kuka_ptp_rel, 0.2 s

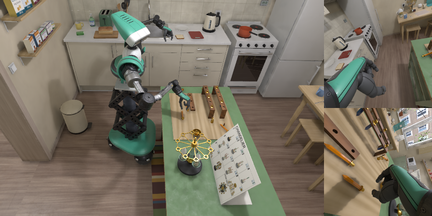R joints 63 63 -77 123 27 -87 56, 461 -277 115, -3 -42 -90, 100 -4 -1, 13, tips 15 27 124, 16 67 126, 7 44 74, -10 40 65, -21 39 59. L joints 102 116 -63 135 92 -82 55, 329 402 378, 13 -23 -96, -86 -50 0, 32, tips 15 -14 124, 15 -80 125, 7 -44 74, -10 -40 66, -21 -39 59. Torso joints 291. Base. Camera 243 -1546 1278, 2 73 -68, 100 1 4

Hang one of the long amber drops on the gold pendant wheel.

R: PTP_REL {A1 -1.79, A2 2.91, A3 1.71, A4 0.14, A5 3.03, A6 7.04, A7 1.86}
R: GRIP(19.7)
R: SET_little({little_x -0.4, little_y 0.0, little_z 1.1})
L: GRIP(32.4)
